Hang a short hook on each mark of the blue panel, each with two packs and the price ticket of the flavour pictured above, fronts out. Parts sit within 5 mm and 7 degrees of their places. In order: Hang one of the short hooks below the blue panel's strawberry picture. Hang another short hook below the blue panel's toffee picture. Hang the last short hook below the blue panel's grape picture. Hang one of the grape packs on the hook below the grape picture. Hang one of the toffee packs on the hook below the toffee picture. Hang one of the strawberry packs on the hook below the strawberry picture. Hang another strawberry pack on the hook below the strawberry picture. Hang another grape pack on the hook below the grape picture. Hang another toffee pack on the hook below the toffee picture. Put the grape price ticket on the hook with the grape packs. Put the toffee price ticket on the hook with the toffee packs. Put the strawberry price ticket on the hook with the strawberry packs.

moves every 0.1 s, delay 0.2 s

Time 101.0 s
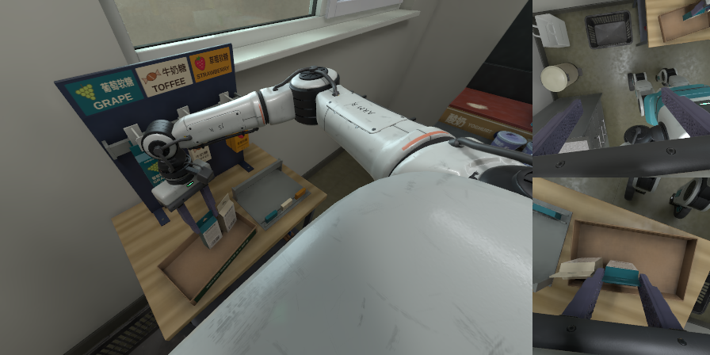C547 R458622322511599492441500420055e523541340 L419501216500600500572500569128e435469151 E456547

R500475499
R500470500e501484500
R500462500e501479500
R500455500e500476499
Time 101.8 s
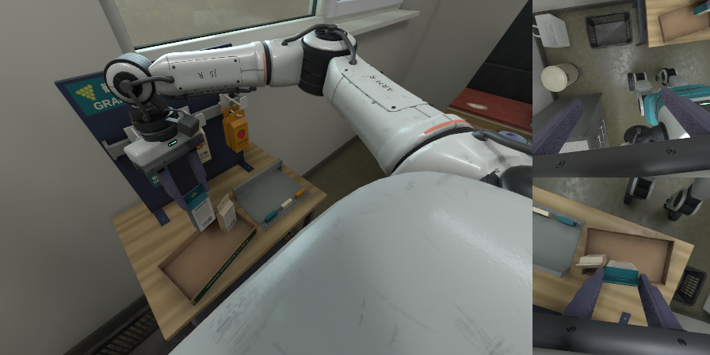C547 R458591322511599492440500420055e525526340 L419501216500600500572500569128e435470151 E456547

R496478498500532499500
R494492498500542500500
R494499499500547500500
R494500500499548500500e511495502
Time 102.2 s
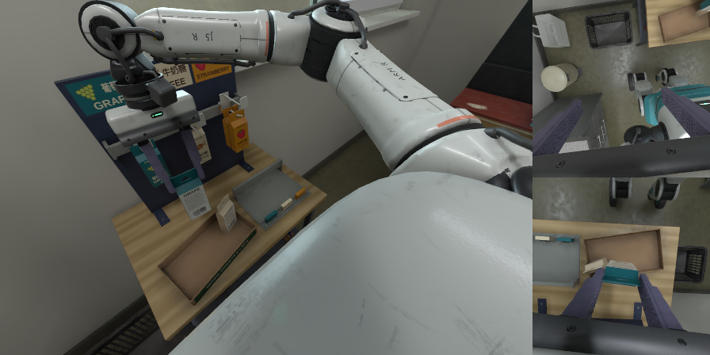C547 R456581321507599488411500454055e526521340 L419501216500600500572500569128e435470152 E456547

R493500500500548501500
R493500500500548501500
R494500500500548500500
R494499501500548500500
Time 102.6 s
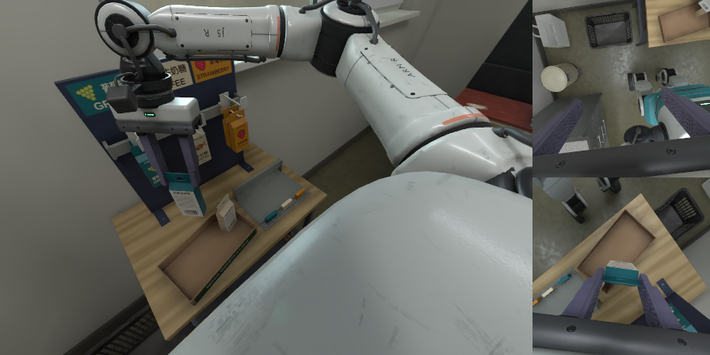C547 R453581321496599487403500524055e530519340 L419501216500600500572500569128e435470151 E456547

R494499501500548500500e504489498
R494499501499548500500
R494499501499548500500
R495500501500548500500
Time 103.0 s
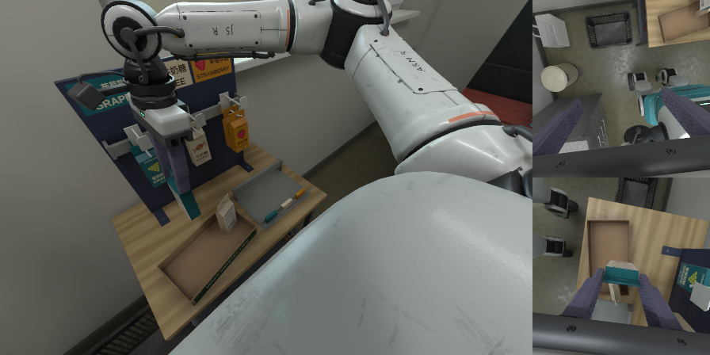C547 R451581321488599492443500582055e533515340 L419501216500600500572500569128e435470151 E456547

R495499501500548500500
R496499501500548500500
R496499502500549500500e491485493
R495499503500548500500
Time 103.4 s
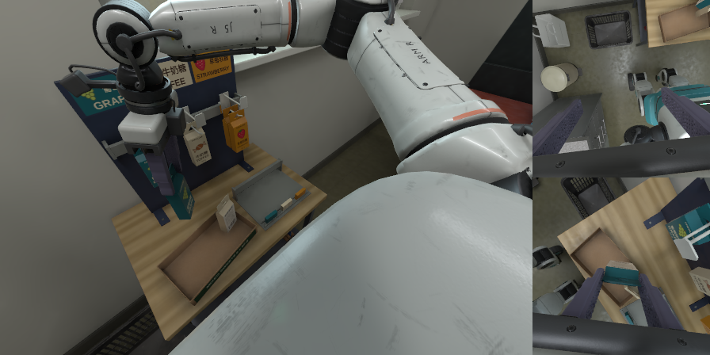C547 R449581322486599502512500599055e531512338 L419501216500600500572500569128e435470151 E456547

R489499509500543500500
R483500516500535500500
R483500518500521500500
R486500515
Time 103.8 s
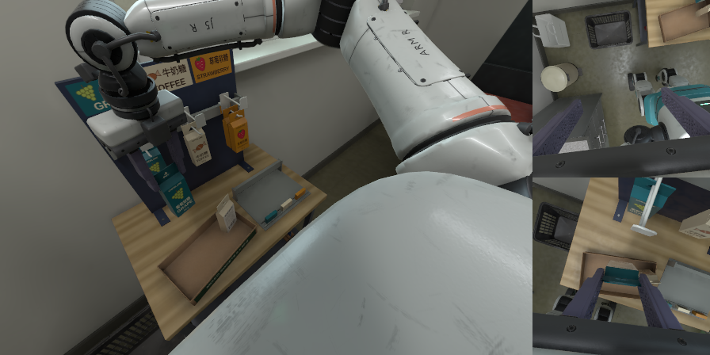C547 R444581326490599509569500573055e524508335 L419501216500600500572500569128e435470151 E456547

R492500509
hold
hold
hold
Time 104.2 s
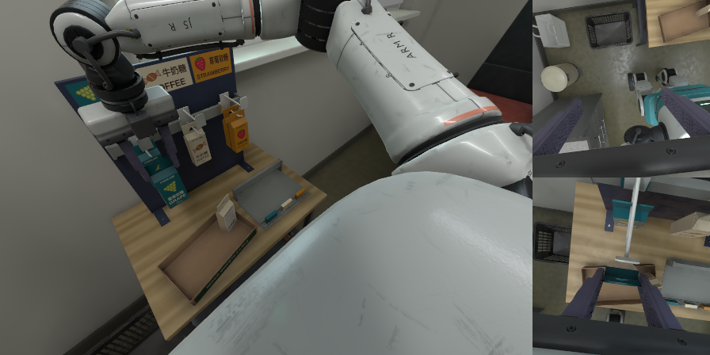C547 R440581330490599510573500568055e521509334 L419501216500600500572500569128e435470151 E456547

R496499505
R490499511
R486500514500501500500
R486500515
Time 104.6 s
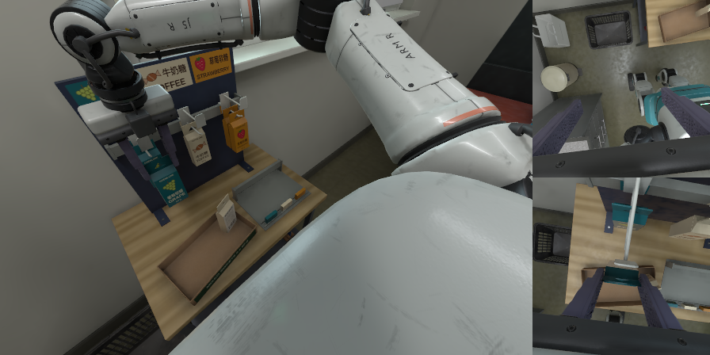C547 R438581332490599510573500568055e519509334 L419501216500600500572500569128e435470151 E456547

R488500514
R490500511
R492501509
R493502507
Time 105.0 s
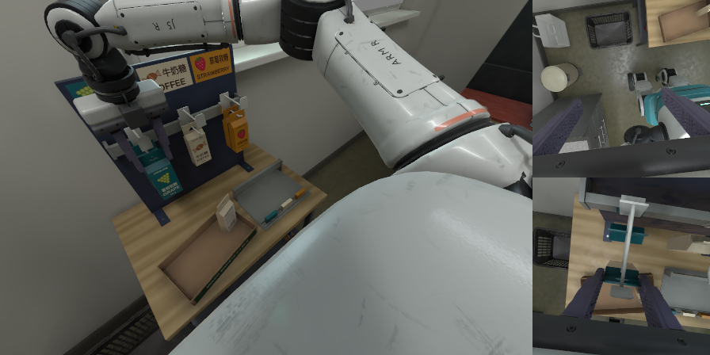C547 R433581338491599510574500568055e514511332 L419501216500600500572500569128e435470151 E456547

R494503507
R494504507
R493504507
R493503507
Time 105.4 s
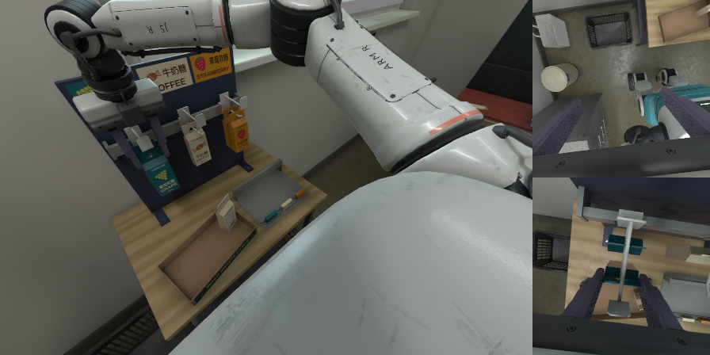C547 R430582341490599510574500568055e512513331 L419501216500600500572500569128e435470151 E456547

R494503507
R496503505
R498502503
R499501501
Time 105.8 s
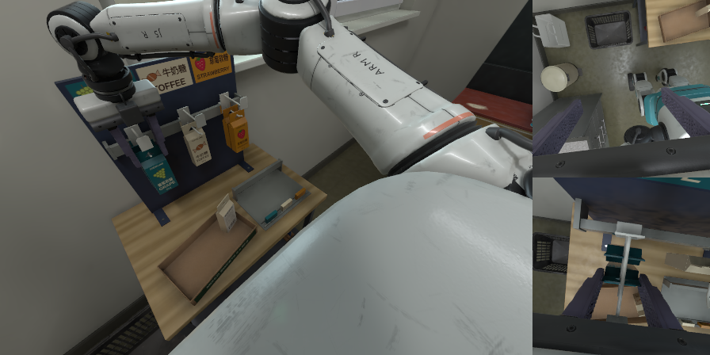C547 R428583344490599510574500568055e509515330 L419501216500600500572500569128e435470151 E456547

hold
hold
R500500500500500500517
hold
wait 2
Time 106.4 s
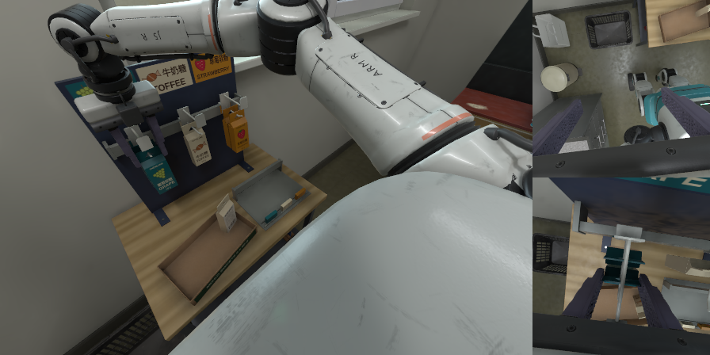C547 R427584344490599510574500568055e509515330 L419501216500600500572500569128e435470151 E456547

hold
hold
hold
hold
R506498494
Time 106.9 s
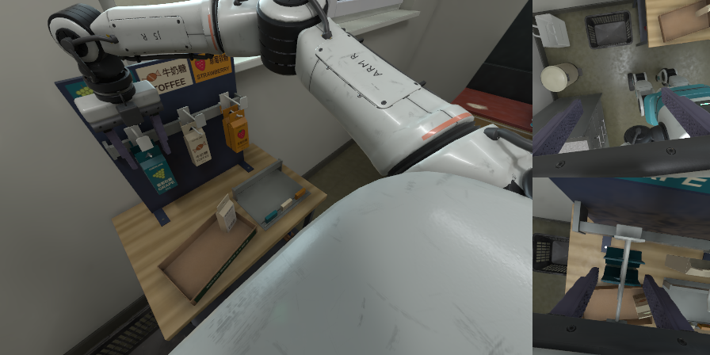C547 R427584344490599510574500568072e509515330 L419501216500600500572500569128e435470151 E456547

R513497486
R521495477
R528494470500498499500e526485507
R531495469500490499500e529486507
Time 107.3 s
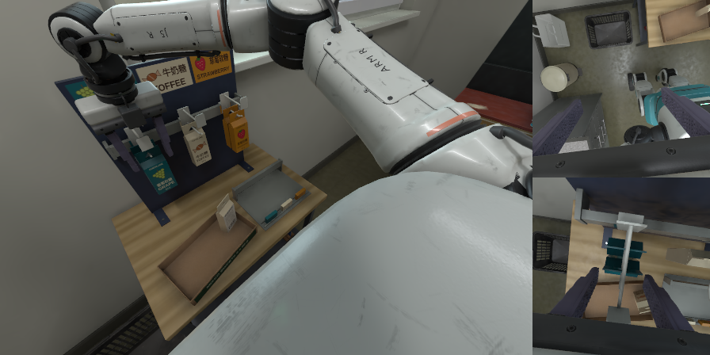C547 R432583338490599511574500568072e514512332 L419501216500600500572500569128e435470151 E456547

R530498473499480499500
R523502485499467499500
R516505496499457500500
R513508501499453499500
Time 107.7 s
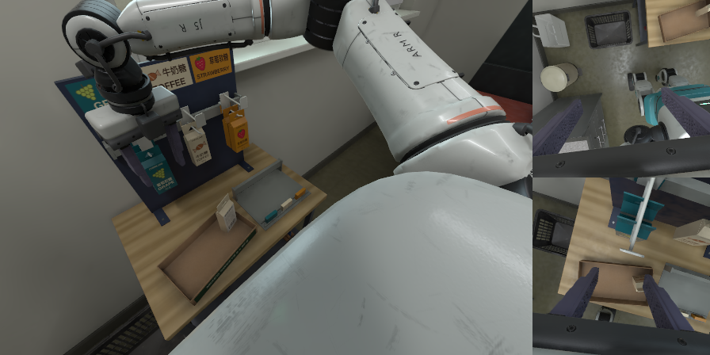C547 R444581328488599508551499586072e526509336 L419501216500600500572500569128e435470152 E456547

R512507502500452499500
R513507502500452500500
R513507502499452500500e512510505
R513507502500452500500
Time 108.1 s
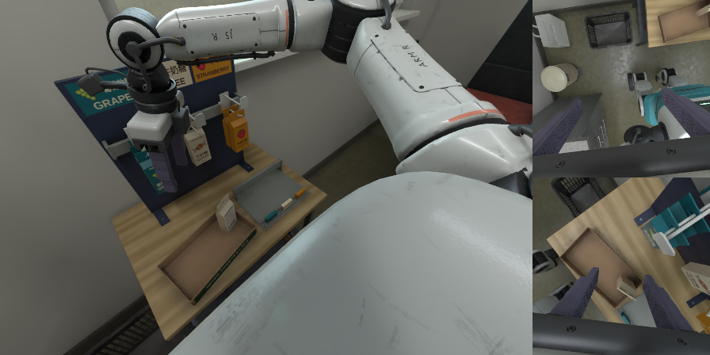C547 R450584329486599498482500598072e534516340 L419501216500600500572500569128e435470151 E456547

R513507502500453500500
R514507502500453499500
R514507503500452500500
R514507503500452500500
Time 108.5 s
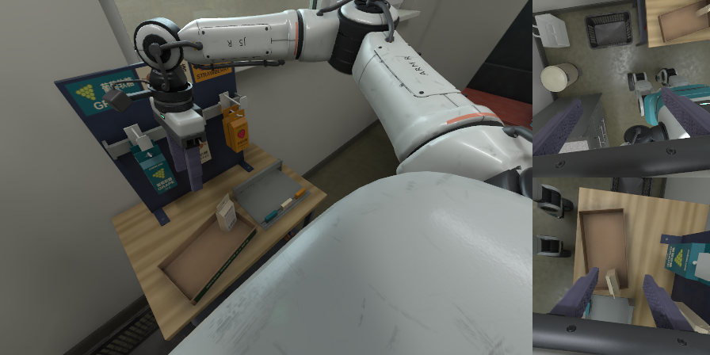C547 R456587329491599489422500562072e537521342 L419501216500600500572500569128e435470151 E456547

R514507504500452500500
R514507504500452500500e497503500
R515507504500452500500
R515507504501452500500
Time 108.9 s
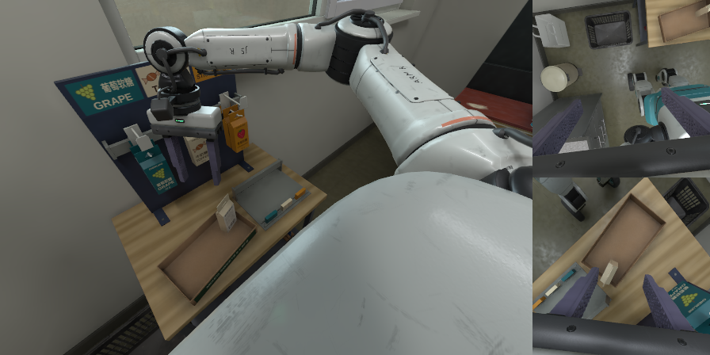C547 R462590331500599486400500495072e537524342 L419501216500600500572500569128e435469151 E456547

R514508504501452500500
R513513505500453499500
R511520507500455499500
R506532508500467500500e498511501
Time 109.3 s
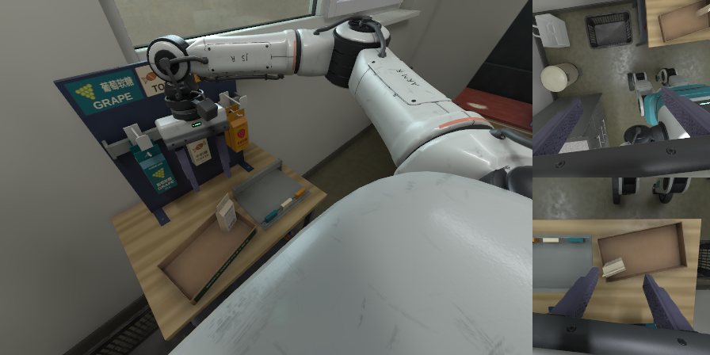C547 R468594333510599490428500431072e537526343 L419500216500600500572500569128e435469152 E456547

R500541508500481500500
R497536507500491500500
R497524504
R498511502
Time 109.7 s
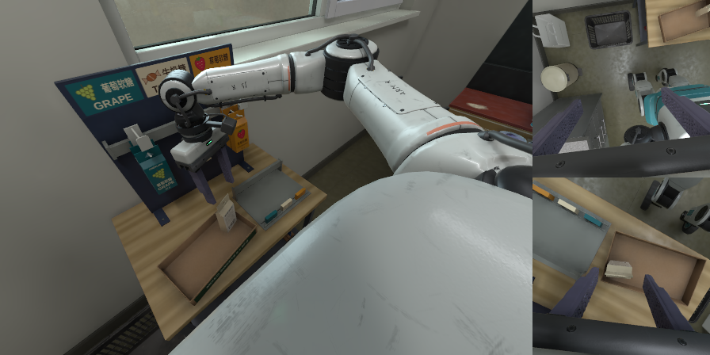C547 R469610336513599494456500410072e535533343 L419501216500600500572500569128e435470151 E456547

hold
R500500500
hold
R500501500
R500507500
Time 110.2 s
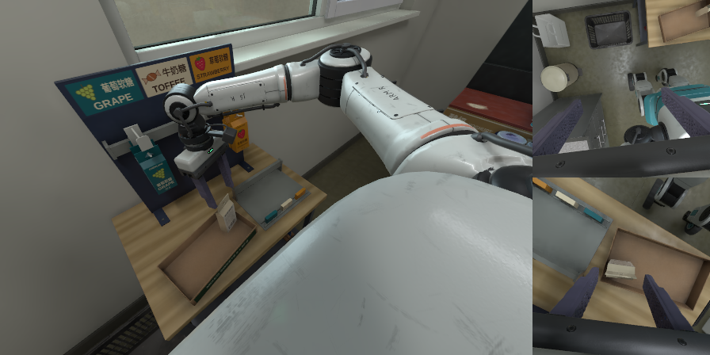C547 R469613337513599494456500410072e534534343 L419501216500600500572500569128e435470151 E456547

R500514500
R499519500
R499522500
R500524500
